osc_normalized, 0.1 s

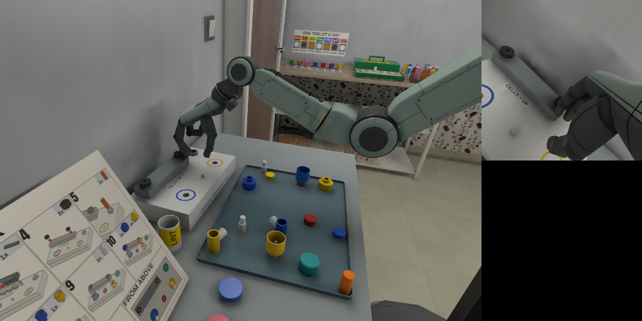R 792 -144 906, 1 0 -100, 100 -2 1, 37, tips 19 27 149, 30 82 149, 8 85 150, -13 48 80. Base. Camera 580 573 1291, 10 -87 -49, -99 -14 4

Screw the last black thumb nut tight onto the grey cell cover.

[0.013, 0.070, 0.002, 0.000, 0.000, 0.000, 0.36, 0.000, 0.000, 0.000, 0.000, 0.000, 0.000, 0.000, 0.000, 0.000, 0.000, 0.000, 0.000, 0.000, 0.000, 0.000]
